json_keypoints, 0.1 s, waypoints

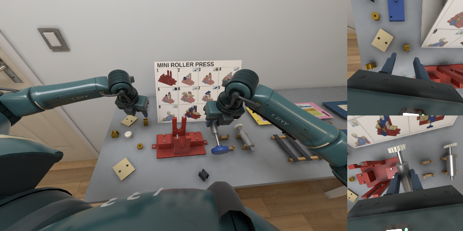R 469 -11 135, 25 15 -96, 41 -91 -3, 27. L 449 305 106, 34 7 -94, 17 -99 -1, 47. Base. Camera 107 26 496, 68 23 -70, 32 -95 0
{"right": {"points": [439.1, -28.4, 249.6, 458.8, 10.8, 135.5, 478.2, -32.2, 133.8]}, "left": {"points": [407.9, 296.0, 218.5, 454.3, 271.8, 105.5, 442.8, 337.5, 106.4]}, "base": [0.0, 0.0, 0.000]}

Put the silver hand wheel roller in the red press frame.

{"right": {"points": [422.9, 87.4, 279.5, 423.9, 101.0, 159.8, 432.2, 82.4, 159.5]}, "left": {"points": [407.6, 297.3, 218.5, 453.1, 271.3, 105.5, 442.1, 337.2, 105.6]}, "base": [-0.2, -0.3, 0.000]}
